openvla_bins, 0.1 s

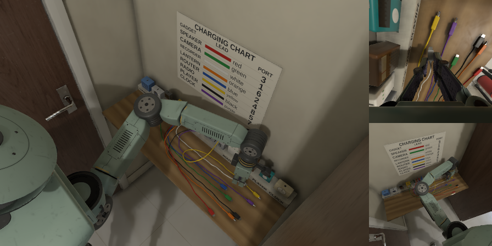R 209 215 996, -2 62 78, -45 70 -56, 12. Base. Camera 960, 1 -62 -79

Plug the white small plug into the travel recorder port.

125 127 129 128 107 104 21 128 128 128
